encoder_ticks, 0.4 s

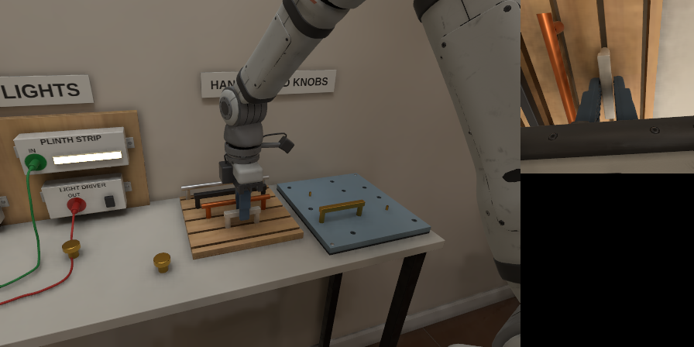R joints 0 28 108 0 44 -72, 566 -4 50, 0 0 -100, -95 31 0, 14. Torso joints 464. Camera 96 317 412, 71 -55 -43, -60 -80 3
2053,2362,3276,2047,2553,1225,14,464

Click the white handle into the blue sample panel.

2053,2357,3273,2048,2562,1224,0,464
